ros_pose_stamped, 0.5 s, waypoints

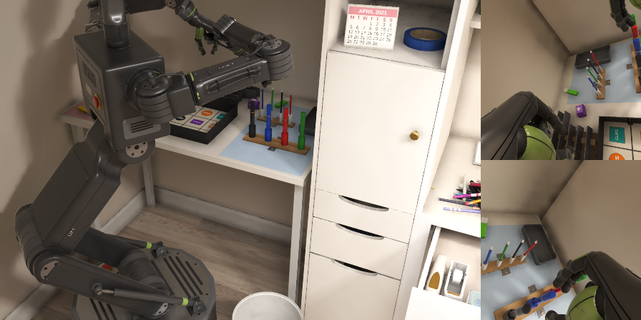R 463 -2 218, -1 0 -100, 95 -31 -1, 32, tips 15 23 124, 24 70 126, 7 71 125, -10 41 66, -21 39 60. L 418 256 245, 0 0 -100, -94 33 0, 9, tips 15 -29 124, 16 -62 125, 6 -44 74, -10 -40 65, -22 -39 59. Base. Camera -402 -1419 1006, 41 73 -55, 87 -49 0
right_pose: {position: {x: 0.4627, y: -0.0018, z: 0.2183}, orientation: {x: -0.810, y: -0.586, z: 0.004, w: 0.005}}
right_gripper: {position: 0.0320}
right_thumb: {thumb_x: 0.0151, thumb_y: 0.0235, thumb_z: 0.1242}
right_index: {index_x: 0.0236, index_y: 0.0704, index_z: 0.1255}
right_middle: {middle_x: 0.0066, middle_y: 0.0706, middle_z: 0.1250}
right_ring: {ring_x: -0.0097, ring_y: 0.0406, ring_z: 0.0664}
right_little: {little_x: -0.0215, little_y: 0.0391, little_z: 0.0598}
left_pose: {position: {x: 0.4184, y: 0.2565, z: 0.2451}, orientation: {x: 0.577, y: -0.817, z: 0.002, w: 0.000}}
left_gripper: {position: 0.0089}
left_thumb: {thumb_x: 0.0152, thumb_y: -0.0291, thumb_z: 0.1244}
left_index: {index_x: 0.0156, index_y: -0.0619, index_z: 0.1254}
left_middle: {middle_x: 0.0061, middle_y: -0.0441, middle_z: 0.0742}
left_ring: {ring_x: -0.0100, ring_y: -0.0398, ring_z: 0.0655}
left_little: {little_x: -0.0216, little_y: -0.0386, little_z: 0.0593}
base: {forward: 0.0000, left: 0.0000, turn_left: 0.000}

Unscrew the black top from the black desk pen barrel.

right_pose: {position: {x: 0.4620, y: 0.0033, z: 0.2130}, orientation: {x: -0.992, y: -0.126, z: 0.003, w: 0.000}}
right_gripper: {position: 0.0329}
right_thumb: {thumb_x: 0.0152, thumb_y: 0.0227, thumb_z: 0.1243}
right_index: {index_x: 0.0238, index_y: 0.0712, index_z: 0.1255}
right_middle: {middle_x: 0.0066, middle_y: 0.0706, middle_z: 0.1255}
right_ring: {ring_x: -0.0097, ring_y: 0.0398, ring_z: 0.0671}
right_little: {little_x: -0.0211, little_y: 0.0388, little_z: 0.0596}
left_pose: {position: {x: 0.4184, y: 0.2569, z: 0.2450}, orientation: {x: 0.577, y: -0.817, z: 0.002, w: 0.000}}
left_gripper: {position: 0.0082}
left_thumb: {thumb_x: 0.0144, thumb_y: -0.0305, thumb_z: 0.1242}
left_index: {index_x: 0.0147, index_y: -0.0633, index_z: 0.1252}
left_middle: {middle_x: 0.0060, middle_y: -0.0440, middle_z: 0.0744}
left_ring: {ring_x: -0.0101, ring_y: -0.0400, ring_z: 0.0664}
left_little: {little_x: -0.0214, little_y: -0.0386, little_z: 0.0593}
base: {forward: -0.0001, left: -0.0002, turn_left: 0.000}
